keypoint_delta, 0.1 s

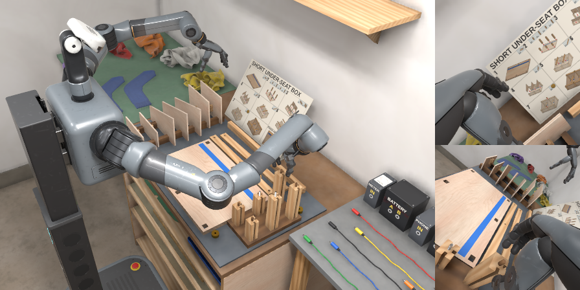R 233 990 1114, 0 100 1, -53 -1 85, 46, tips 17 15 123, 26 78 125, 6 78 124, -13 41 67. L -10 907 1691, 0 100 0, -89 0 -45, 96, tips 17 13 122, 29 -106 123, 6 -107 125, -18 -107 121. Base. Camera 1196, 0 62 78, 100 -1 0

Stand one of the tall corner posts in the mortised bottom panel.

R500517504503500495498501502t500500500i500500500m500500500r500500500 L500500500t500500500i500500500m500500500r500500500 B500500500
